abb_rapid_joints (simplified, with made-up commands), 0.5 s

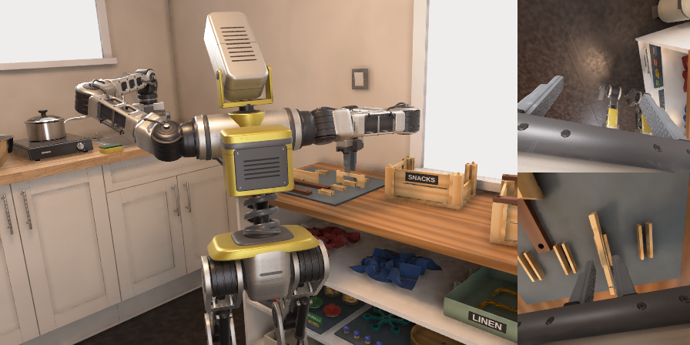R joints 67 85 -68 103 -92 89 -12, 372 -449 75, -1 0 -100, 50 -87 -1, 25. L joints 125 49 -110 89 -68 97 -142, 463 275 251, 0 0 -100, 0 -100 0, 110. Torso joints 346. Base. Camera -1210 226 509, 95 -19 -25, -21 -98 -6
T_ROB_R: MoveAbsJ [66.6,85.1,-68.1,102.9,-91.9,89.4,-12.5], v10, fine, tool0;
T_ROB_R: g_MoveTo 24.8;
T_ROB_L: MoveAbsJ [125.0,48.7,-110.1,88.8,-67.7,97.5,-142.4], v10, fine, tool0;
T_ROB_L: g_MoveTo 110.0;
Set_torso [345.9];
Set_base [0.0,0.0,0.0];

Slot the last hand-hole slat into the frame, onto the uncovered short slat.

T_ROB_R: MoveAbsJ [64.1,84.8,-69.6,102.6,-93.0,85.6,-12.5], v50, fine, tool0;
Set_base [-0.2,0.0,0.0];
